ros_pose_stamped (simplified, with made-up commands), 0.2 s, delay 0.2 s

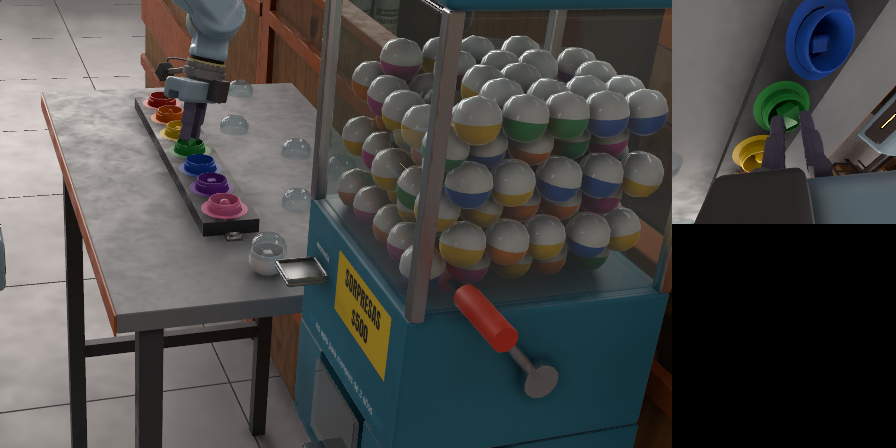R 506 185 51, -22 -21 -95, -71 -64 30, 16. Base. Camera 111 -1442 703, 34 83 -43, 94 -34 8
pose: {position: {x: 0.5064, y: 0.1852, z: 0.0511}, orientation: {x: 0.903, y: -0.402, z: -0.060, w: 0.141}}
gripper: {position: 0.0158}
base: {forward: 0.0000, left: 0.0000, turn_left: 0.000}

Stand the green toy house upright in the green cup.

pose: {position: {x: 0.5062, y: 0.1852, z: 0.0427}, orientation: {x: 0.903, y: -0.401, z: -0.060, w: 0.141}}
gripper: {position: 0.0120}
